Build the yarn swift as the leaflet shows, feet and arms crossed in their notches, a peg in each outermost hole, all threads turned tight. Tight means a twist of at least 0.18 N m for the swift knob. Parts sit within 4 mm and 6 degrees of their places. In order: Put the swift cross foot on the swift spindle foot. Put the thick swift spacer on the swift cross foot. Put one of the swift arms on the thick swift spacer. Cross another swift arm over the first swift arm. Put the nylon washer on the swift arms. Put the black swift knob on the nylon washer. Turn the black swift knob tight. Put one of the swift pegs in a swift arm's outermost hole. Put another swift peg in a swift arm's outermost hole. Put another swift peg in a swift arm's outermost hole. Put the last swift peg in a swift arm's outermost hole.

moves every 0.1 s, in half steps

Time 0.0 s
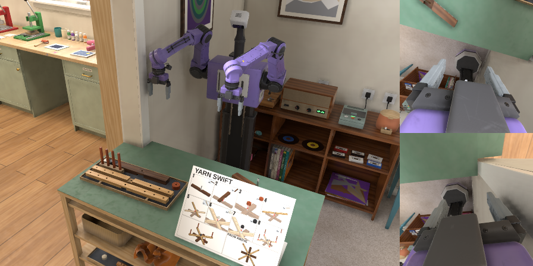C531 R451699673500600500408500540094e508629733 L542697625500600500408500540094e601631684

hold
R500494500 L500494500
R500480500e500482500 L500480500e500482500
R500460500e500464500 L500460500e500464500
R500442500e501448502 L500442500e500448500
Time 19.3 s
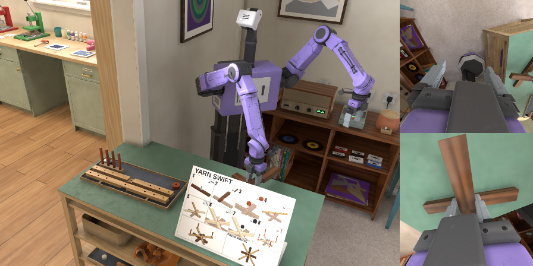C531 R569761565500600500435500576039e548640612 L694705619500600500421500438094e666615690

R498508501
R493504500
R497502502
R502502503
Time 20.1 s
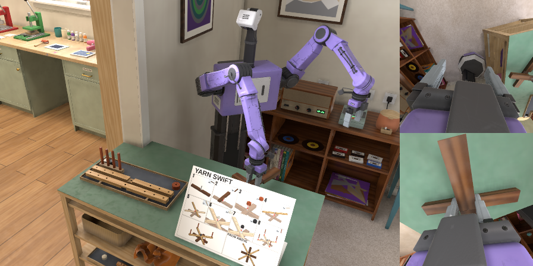C531 R569763565500600500434500576039e548641612 L694705619500600500421500438094e666615690

R497506499
R499510503
R499512503
R499514503
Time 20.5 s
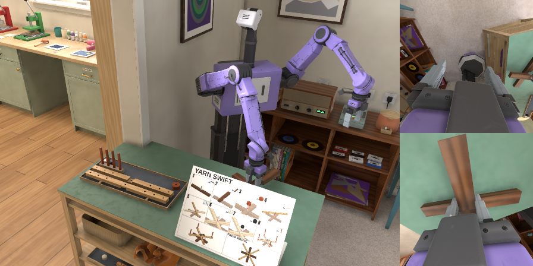C531 R569764565500600500435500576039e548642611 L694705619500600500421500438094e666615690

R499514503
R499514503
R500514500
R500514500
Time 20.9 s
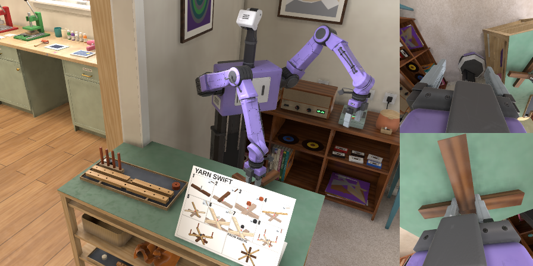C531 R569767565500600500435500576039e549644610 L694705619500600500421500438094e666615690

R500514500
R500514500
R500514500
R500514500
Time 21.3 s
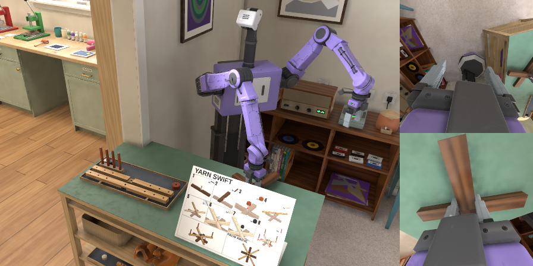C531 R569770565500600500435500576039e549646609 L694705619500600500421500438094e666615690

R499514503
R502512503
R503512505
R501508502
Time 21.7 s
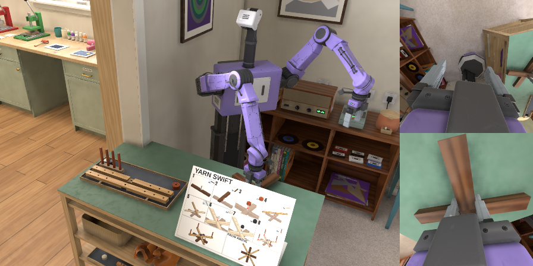C531 R569772565500600500435500576039e550647609 L694705619500600500421500438094e666615690

R496506498
R494502494
R495502496
R501500502
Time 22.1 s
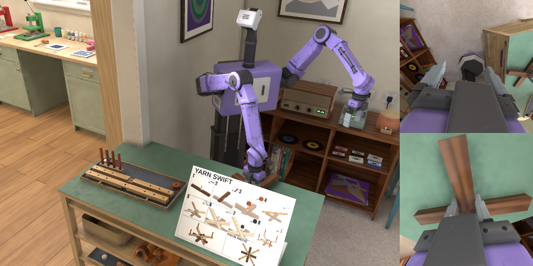C531 R569772565500600500435500576039e550648608 L695705619500600500421500438094e666615690

R506502506
R506504506
R502508503
R499512498
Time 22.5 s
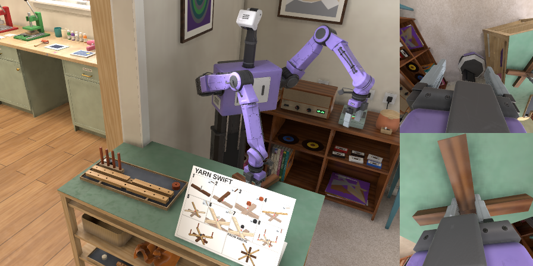C531 R570773566500600500435500576039e550649609 L695705619500600500421500438094e666615690

R496512498
R496512498
R497508499
hold
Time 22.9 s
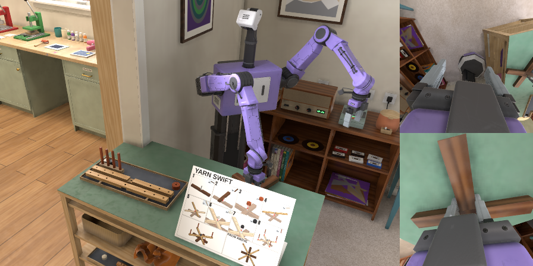C531 R569775565500600500435500576039e550650608 L694705619500600500421500438094e666615690

hold
hold
R500500500
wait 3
R500500500500500500519
hold
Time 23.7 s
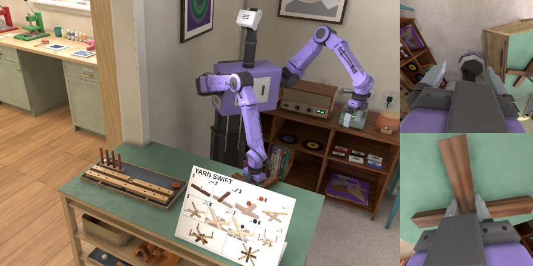C531 R569775565500600500435500576054e550650608 L694705619500600500421500438094e666615690

hold
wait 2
R498484501500498500500
R494460502500496500500
R467436504500480500500
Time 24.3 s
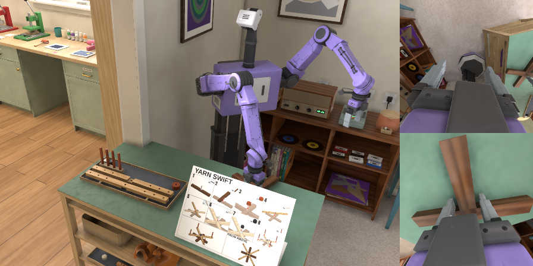C531 R569773565500600500434500575058e550649608 L694705619500600500421500438094e666615690

R426426507500456500500
R383434511500430500500
R355450514500412500500
R342468516500402500500
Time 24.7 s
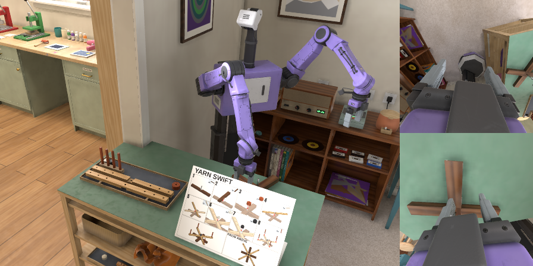C531 R554762566500600499414500552058e537637609 L695705619500600500421500438094e666615690

R335476517501398502500
R337482519501396502500
R337484519501396502500
R335488520501396502500
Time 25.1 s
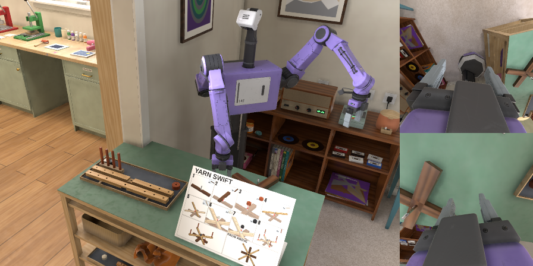C531 R531759568500600499400500504058e514631608 L694705619500600500421500438094e666615690

R333490521501398502500
R331492522501398502500e336508543
R331494522501398502500
R342498520501402502500
